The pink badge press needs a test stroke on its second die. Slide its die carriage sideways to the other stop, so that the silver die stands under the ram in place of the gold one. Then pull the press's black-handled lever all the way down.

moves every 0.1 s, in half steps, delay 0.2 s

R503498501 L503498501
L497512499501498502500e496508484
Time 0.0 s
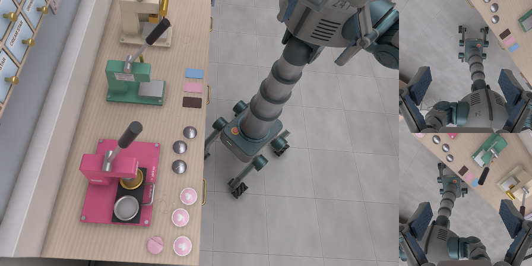C566 R483564374500600499432500573096e517549436 L549570321500600500432500573096e623543334

L487536494500494504500e499520464
L476562488501490508500e500532444
R504498500 L467586480501486513500e499542434
L462596478501484515500e500540442
L462598480503484514500e495540446
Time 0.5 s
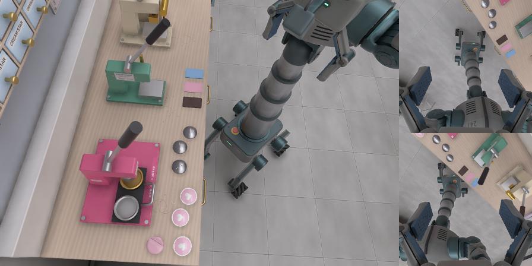C566 R483564374500600499432501573096e517549435 L544580319496600500428497569096e624547328

L463598482503484514500e491542448
L463598482503486514460e488540457
L462600480503486514460e485538467
L462600478503484514460e482536470
L462600478503484514460e479536472
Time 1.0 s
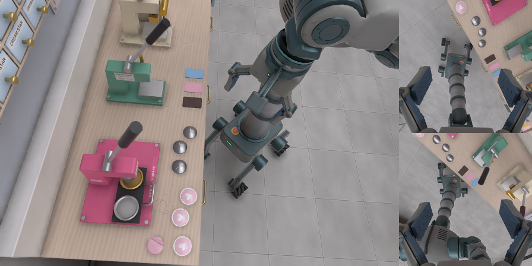C566 R483564374500600499432500573096e517549436 L533608313484599501420486558090e623557314

L462598480503484514475e476548466
L462598480503484514500e475560462
L462600478504484516500e473558468
L460598479504484516500e469556473
L460600479505484513500e467568470
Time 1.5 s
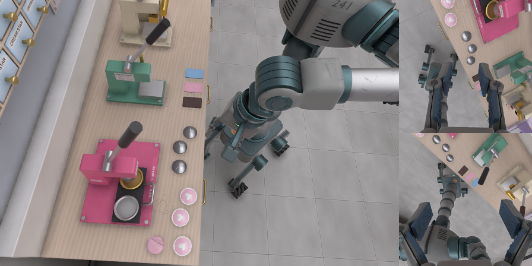C566 R483564374500600499432500573096e517549436 L522636307472596501414475545040e617569305

L461600481505486513500
L462600478506486515500
L460600479506484515500
L459600481505484513500e463582486
L459598481505486513500e464586490
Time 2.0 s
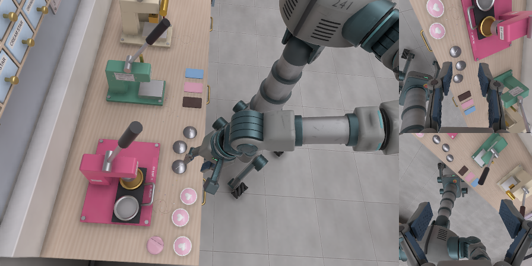C566 R483564374500600499432500573096e517549436 L511663301461592502413462531040e609585299

L459598481508486514500e461584498
L457600482508484514500
L455596483508484514500
L454594485508486514500
L455590487505488513500
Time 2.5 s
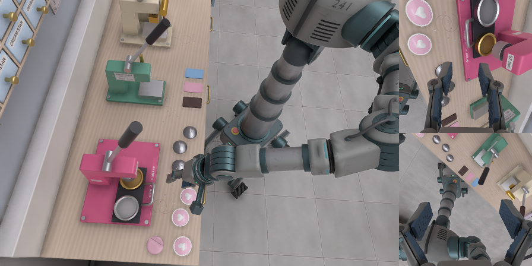C566 R483564374500600499432500573096e518549436 L498691296450587503415450516040e600606297

L460574491504490511500
L467554498504492509500
L480530499502494506500
L494510500
hold
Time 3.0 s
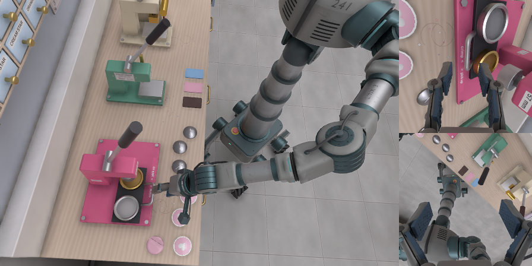C566 R483564374500600499432500573096e518549436 L487711294442582503419442504040e591629303

hold
hold
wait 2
L505494502
L506492504
hold
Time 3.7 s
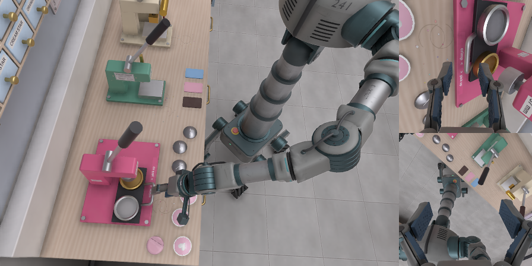C566 R483564374500600499432500573096e518549436 L487712294442581503419442504040e590631304

hold
hold
L487514501
L473532502
L468540506
L470536505
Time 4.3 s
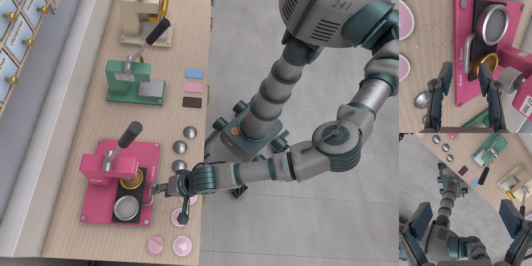C566 R483564374500600499432500573096e518549436 L486712294442581503419442504040e589632305

L479526506
L489516506
hold
L503498503
hold
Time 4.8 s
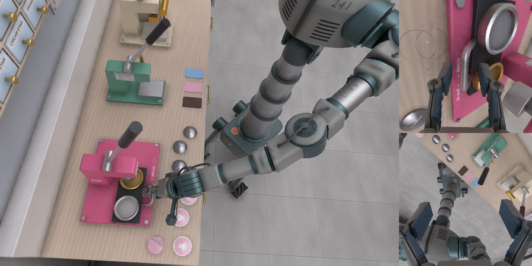C566 R483564374500600499432500573096e518549436 L478722294442581503419442504040e580645317

L505496502500500500460
hold
hold
hold
hold
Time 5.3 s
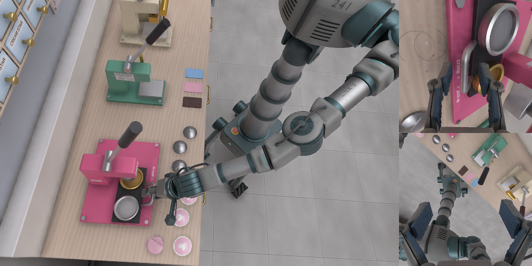C566 R483564374500600499432500573096e518549436 L478722294442581503419442504040e580646318

hold
hold
hold
hold
hold
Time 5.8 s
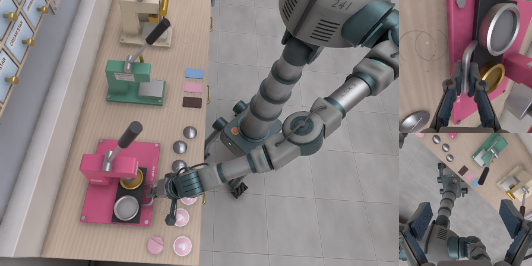C566 R483564374500600499432500573096e518549436 L478722294442581503419442504009e580646318

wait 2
L506492515
L506492532499500503500
L505492554
L507492568
L506492577
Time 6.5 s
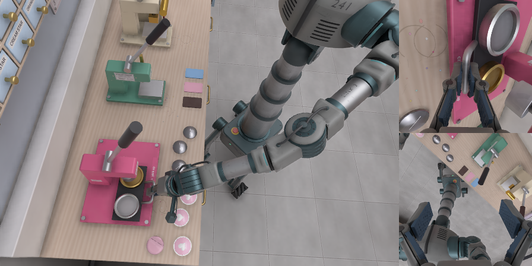C566 R483564374500600499432500573096e518549436 L478722297442581502419441504009e581644316

L506492577
L505492571
L506492560e493492505
L506492545e502506499
L505492530
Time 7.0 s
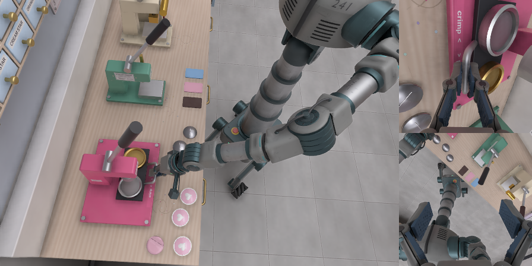C566 R483564374500600499432500573096e518549436 L479722314441581501419441504009e578633315

L505492518
L504492511
hold
hold
L504492511503502501532
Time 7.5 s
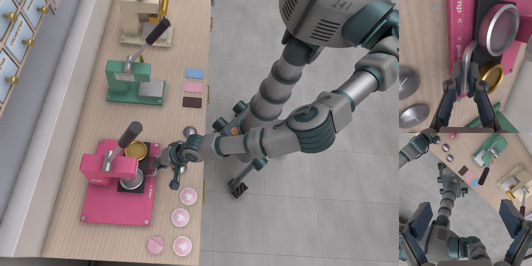C566 R483565374500600500432500573096e518549436 L480722319441581501419441504009e578632315

hold
hold
hold
hold
hold
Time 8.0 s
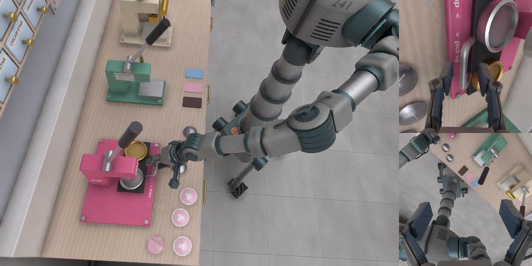C566 R483564374500600499432500573096e518549436 L479722321441581502419441504041e578632315

L507494502
L518478502e511490485
L528458500e523474470
L539434500493496498500e532460460
L544416503485492499500e531444463
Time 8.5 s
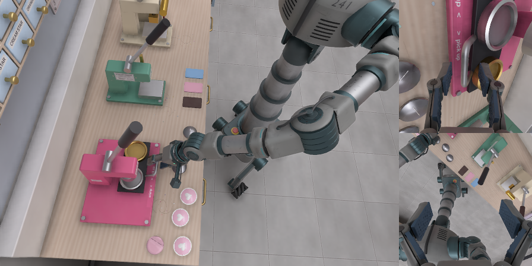C566 R483565374500600499432501573096e518549436 L481719321441581503419441504041e579631314

L539406502477486500500e519432478
L534406504471482498528e507430495
L526404505469482497500e493430511
L517402506467482498500e487428522
L513404506466482496500e479432534
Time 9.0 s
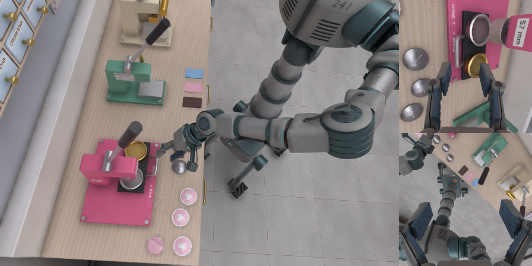C566 R483564374500600499432500573096e518549436 L491697321442580481418442506049e586614306

L508400505466480496500e474432544
L505400507468480495500e470436552
L499400509468480495500
L495400508466480496500
L491402510466480496500
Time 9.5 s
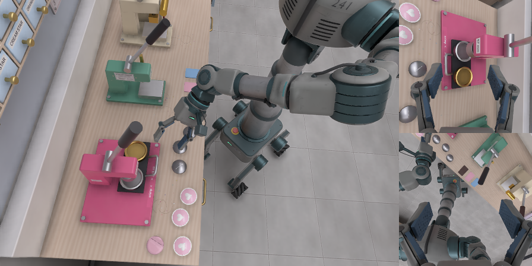C566 R483564374500600499432500573096e517549436 L493671322450570449416447508069e582595314

L486400508468480495500
L483402506468480495500
L478404504468480495500e465496565
L471406502469480497500e463514559
L467412498469480497500e461532555
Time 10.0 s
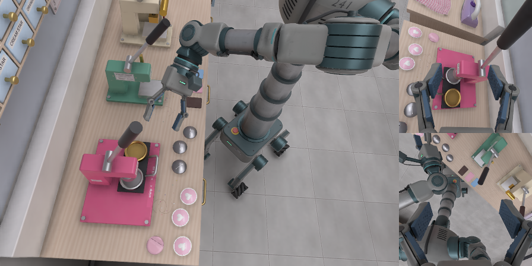C566 R483564374500600499432500573096e517549436 L488645324465553423412453508069e574584332

L465424492471482496500e460540558
L466444489477486496500e463544555
L472460489482490498500e471546541
L488482492
L500494494
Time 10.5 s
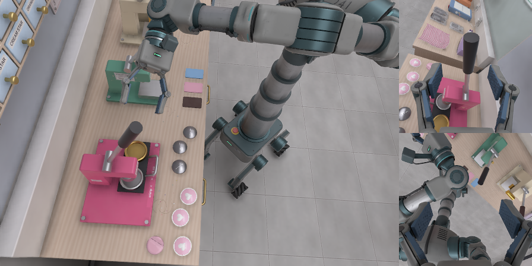C566 R483565374500600499432500573096e518549436 L478626323480534408409458504069e565590347

hold
hold
hold
hold
hold
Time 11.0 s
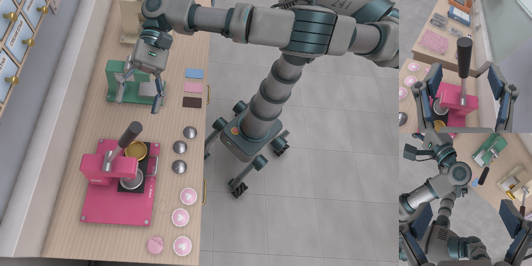C566 R483564374500600499432500573096e518549436 L477625322481531407409458504069e563593349

L506498500
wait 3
L499508470
L493518443e495536481
L491522431e495548474
L493522436
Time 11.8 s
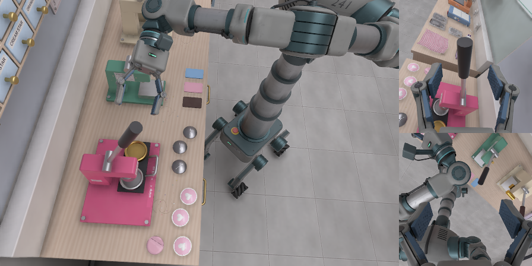C566 R483564374500600499432501573096e518549436 L477626320481531407409458504069e563594348

L497514454
L502506471498500501500
L504500488
L504498499
hold
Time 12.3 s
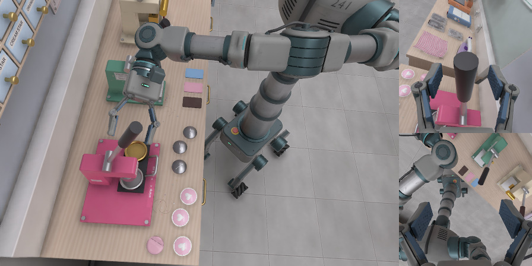C566 R483565374500600499432500573096e518549436 L474631306481531407409458504069e563601343

L504498500500500500460
L504498500500500500460
L504496500500500500460
L506496500500500500460
L506496500500500500464
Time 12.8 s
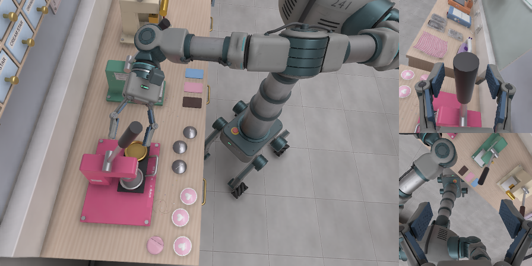C566 R483564374500600499432501573096e518549436 L474631306481531407409458504055e563602343

hold
L504496500
hold
hold
L522504500499500509500
L540516500501500519500
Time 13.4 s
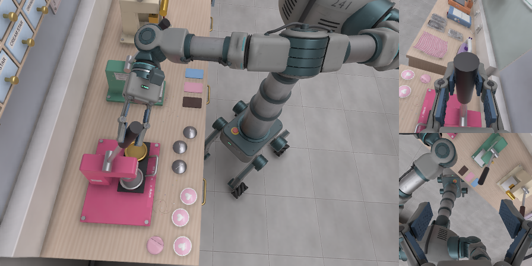C566 R483564374500600499432500573096e518549436 L474631306481531407409458504026e563602343

L559530499502500529500
L572542498503500535500
L577552499504500539500
L572558498503500537500
L568564500503498537500
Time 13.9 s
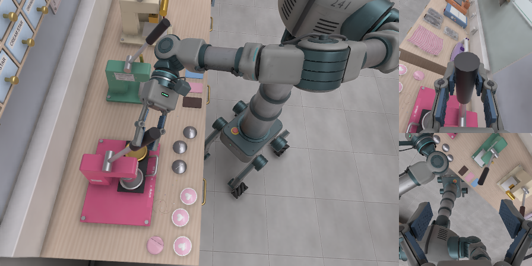C566 R482565374500600499432501573096e518549436 L484637305475526407420440505026e570597330

L562570500505498536500
L558576501505498536500
L552582502505498536500e499546487
L546588502505498535500e494550496
L539590502505498535500e492568497
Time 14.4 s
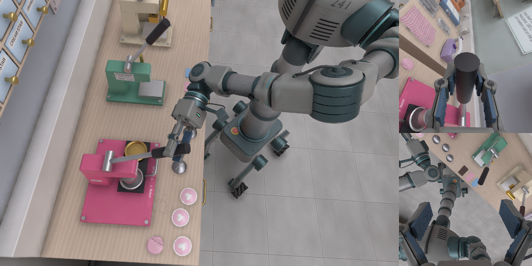C566 R483564374500600499432501573096e518549436 L498653304466517408448415504026e576603317

L533596502505498535500e488568509
L527598503505500535500e483568517
L519598504506500532500
L512594504504500528500
L506584504505500524500e488570526
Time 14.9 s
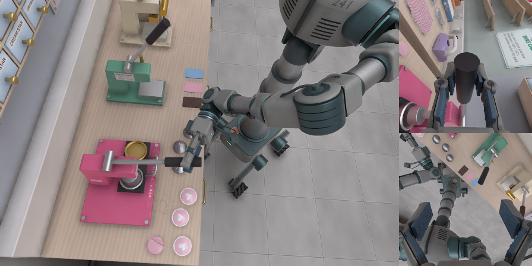C566 R483564375500600499432500573096e517549436 L506674304462504408483401503026e574617318

L501572504505500518500e486550531
L500558504506502511500
L500548504506502504500
L501536504504502500500
hold
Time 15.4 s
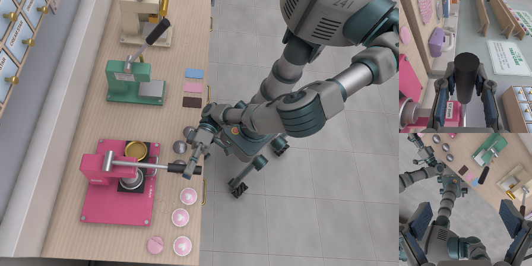C566 R484564375500600499432500573096e517549435 L507689304462495408509400502026e572632323

hold
R495500493 L503516503505502490500
L504494505505502479500
L504464505504500466500
L503446503503500458500
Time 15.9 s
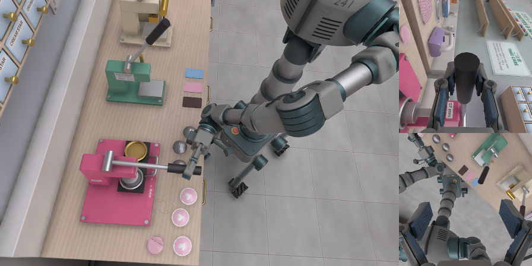C566 R484564375500600499432500573096e517549435 L507689304462495408509400502026e572632323

L497436503503500456500
L493436503501500457500
L486436503501500459500
L482436503500500460500
L475438503500500460500
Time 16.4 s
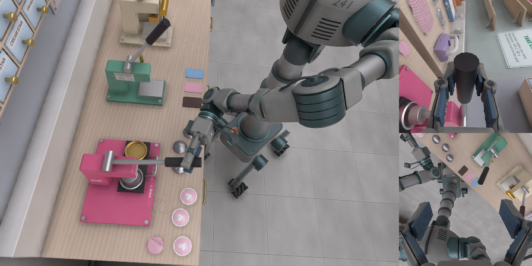C566 R483564375500600499432501573096e517549435 L506670304463508408476403502026e573611320

L469438503500500460500
L465440503500502460500
L460442502500502460500
L455444504498502462500
L450446504498502462500e479508529
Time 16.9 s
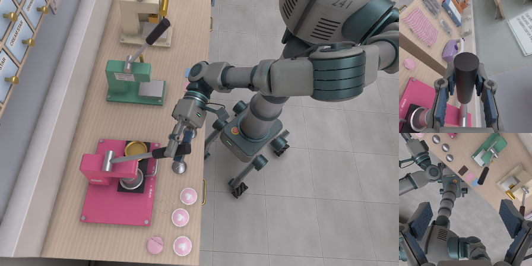C566 R483564375500600499432501573096e517549435 L497650304469520407441419503026e574594325

L448452503499502464500e475526529
L449458502498502467500e469536535
L456468502498502473500e466540541
L464476501499502479500e468534546
L475484501498502484500e474530544
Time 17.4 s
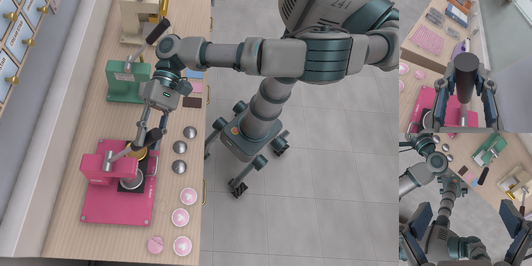C566 R483564375500600499432501573096e518549435 L481635305478529407416445503026e568595335

L485490499498502490500e482528531
hold
hold
L504498499
hold
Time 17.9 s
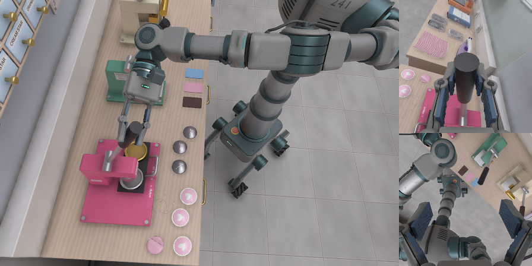C566 R483564374500600499432500573096e518549435 L474631306481531407410457504026e563601343

L504498499500500500527
hold
hold
L504498500
L507496506500500500515
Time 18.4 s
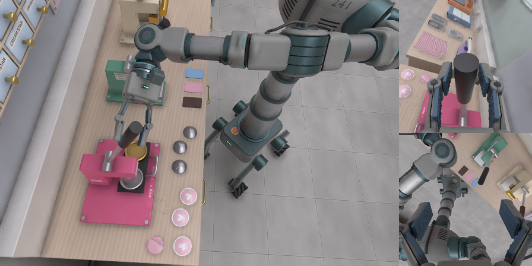C566 R483564374500600499432500573096e518549436 L474631305481531407410458504049e563601343

L511488528
L514478554
L519472578
L523468590
L520470580
